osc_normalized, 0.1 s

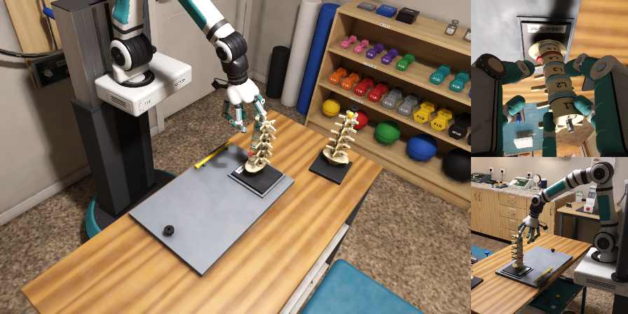R 545 11 257, 26 13 -96, 80 52 29, 67, tips 0 -41 147, 39 -13 147, 24 34 147, -24 33 146, -39 -13 146. Base. Camera 943 -790 921, -35 65 -68, 84 54 8

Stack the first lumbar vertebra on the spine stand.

[0.006, -0.013, -0.005, -0.001, 0.000, 0.066, 0.16, 0.000, 0.000, 0.000, 0.000, 0.000, 0.000, 0.000, 0.000, 0.000, 0.000, 0.000, 0.000, 0.000, 0.000, 0.000, 0.000, 0.000, 0.000]
